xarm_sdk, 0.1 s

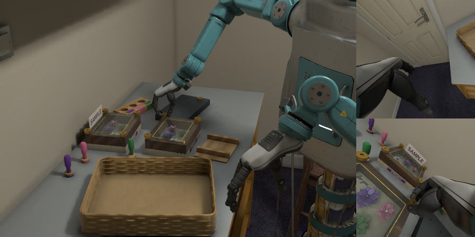R 314 -598 862, 0 0 -100, 77 -64 0, 16, tips 16 32 124, 24 61 125, 6 65 125. L 478 233 1056, 0 0 -100, -100 0 0, 96, tips 15 12 123, 21 -106 124, 4 -106 125. Base. Camera 917 809 1547, -39 -82 -42, -90 43 -1
right.set_servo_cartesian([313.9, -597.8, 862.5, -179.9, 0.0, 50.1])
right.set_gripper_position(142)
right.move_thumb(16.1, 32.0, 124.0)
right.move_index(23.8, 61.5, 124.5)
right.move_middle(6.2, 64.7, 124.7)
left.set_servo_cartesian([478.1, 233.3, 1056.0, 180.0, 0.0, -90.0])
left.set_gripper_position(850)
left.move_thumb(15.2, 12.0, 123.1)
left.move_index(21.2, -105.7, 124.2)
left.move_middle(4.1, -106.2, 125.3)
base.move(0.0, 0.0, 0.0)

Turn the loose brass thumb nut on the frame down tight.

right.set_servo_cartesian([314.5, -599.5, 863.0, -180.0, 0.0, 49.0])
right.set_gripper_position(10)
right.move_thumb(17.3, 52.2, 116.8)
right.move_index(22.6, 54.3, 122.3)
right.move_middle(5.6, 54.5, 121.1)
left.set_servo_cartesian([478.2, 233.1, 1056.1, 180.0, 0.0, -90.0])
base.move(-0.2, -0.1, 0.0)
